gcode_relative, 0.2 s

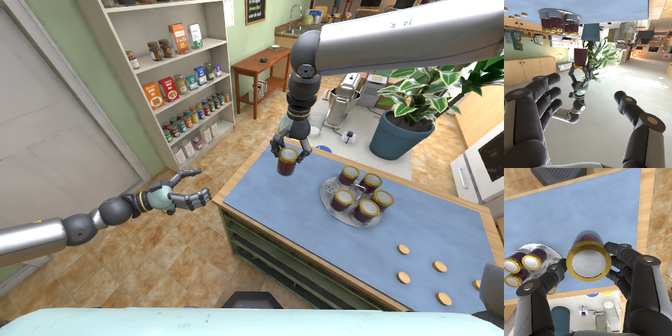R 555 -121 1148, 0 -1 -100, 61 79 0, 61, tips 0 -38 145, 23 33 146, 0 40 147, -23 32 146. L 453 168 1115, 44 -90 -2, 90 44 1, 83, tips 0 51 145, 23 -50 147, 0 -50 147, -23 -50 147. Base. Camera 134 2 1543, 67 1 -74, 1 -100 0

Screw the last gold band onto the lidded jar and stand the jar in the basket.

T1 G91 G1 X9.3 Y-43.2 Z-9.5 A0.0 B0.1 C5.2 S45.7
T2 G91 G1 X-18.7 Y41.1 Z0.4 A0.0 B0.1 C0.2 S84.1
